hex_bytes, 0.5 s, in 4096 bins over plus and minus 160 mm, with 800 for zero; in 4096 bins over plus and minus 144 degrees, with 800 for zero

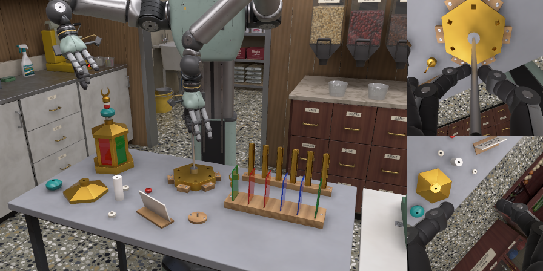R -383 244 1138, 33 90 -29, 44 -42 -80, 51, tips 0 -36 145, 23 101 131, 0 33 146, -23 101 131. L -49 444 1221, -2 100 1, -54 -2 84, 6, tips 0 12 145, 23 -81 144, 0 -12 147, -23 -81 144. Base. Camera 1489, -1 36 93, 100 2 0

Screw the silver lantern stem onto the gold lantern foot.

80080080080080080096680080080080080080080080080080080080080680A7FC80280C48AE8E80081C7FF8007787B28007DC7FE8007787B1800800800
